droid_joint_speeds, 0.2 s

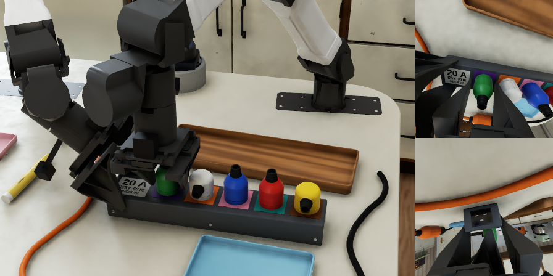R joints 29 24 106 15 49 -43, 413 -5 29, 6 77 -63, -100 8 1, 60. L joints 32 40 65 70 93 27, 413 63 57, 11 0 -99, 10 100 1, 46. Camera 1127 253 601, -83 -15 -54, -16 99 -3

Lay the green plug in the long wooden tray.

[0.00, 0.00, 0.00, 0.00, 0.00, -0.01, 0.27, 0.00, -0.02, 0.12, -0.10, 0.00, 0.00, 0.38]
